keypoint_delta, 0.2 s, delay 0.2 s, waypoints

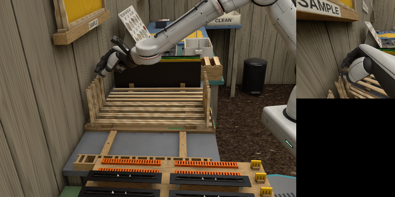R -225 373 1090, -75 66 11, -6 -23 97, 17, tips 22 46 176, 32 77 175, 9 90 179, -14 61 79, -31 59 72. Base. Camera 537, -2 42 91, 100 5 0

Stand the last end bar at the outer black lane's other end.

R500501500500502489499498510t500494500i500509501m500505500r500499502l500499502 B500500500
